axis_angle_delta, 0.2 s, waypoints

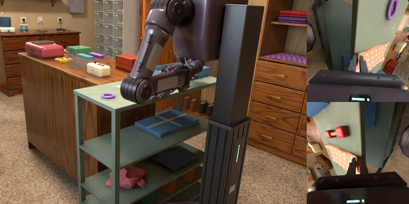R 306 -74 918, 66 14 -74, -74 0 -67, 11. L 306 43 918, 66 -14 -74, 74 0 67, 9. Base. Camera -654 1027 1362, 65 -68 -33, -71 -70 5

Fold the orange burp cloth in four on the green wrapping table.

right position: -0.8 0.0 -0.6; rotation: -0.78 0.20 0.60 0.3; gripper: 0.6
left position: -0.6 0.0 -0.4; rotation: 0.18 -0.38 -0.91 0.6; gripper: 0.0
base: 0.0 0.0 0.0
